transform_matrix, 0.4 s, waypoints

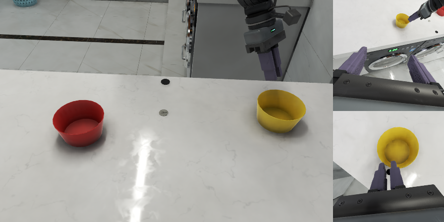R 686 -14 1263, 46 22 -86, 42 -91 0, 14. L 502 356 1452, 57 -54 -62, -69 -72 -1, 94. Base. Camera 1155 -454 1677, -69 24 -69, 31 95 2
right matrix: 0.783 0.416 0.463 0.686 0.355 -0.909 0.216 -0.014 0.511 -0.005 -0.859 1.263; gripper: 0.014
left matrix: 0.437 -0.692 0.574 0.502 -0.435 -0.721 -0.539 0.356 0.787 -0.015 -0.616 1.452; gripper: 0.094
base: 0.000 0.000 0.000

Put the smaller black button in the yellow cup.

right matrix: 0.839 0.310 0.446 0.737 0.273 -0.951 0.148 -0.015 0.470 -0.003 -0.883 1.253; gripper: 0.000
left matrix: 0.437 -0.693 0.574 0.502 -0.435 -0.721 -0.539 0.356 0.787 -0.014 -0.616 1.452
